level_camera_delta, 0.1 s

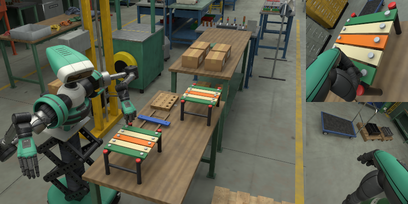R -534 873 1016, 1 100 1, 36 0 -93, 96, tips 15 -12 123, 21 106 124, 4 106 125, -13 107 122, -28 104 102. L -174 990 1545, 0 100 0, -45 0 90, 0, tips 21 -44 80, 17 -48 124, 6 -43 75, -10 -40 66, -22 -39 60. Base. Camera 1179, -1 48 88, 100 2 0

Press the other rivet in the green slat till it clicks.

R500500501 L498514496500499500500t501500500i499499500m500500501r500500500l500500500 B500500500
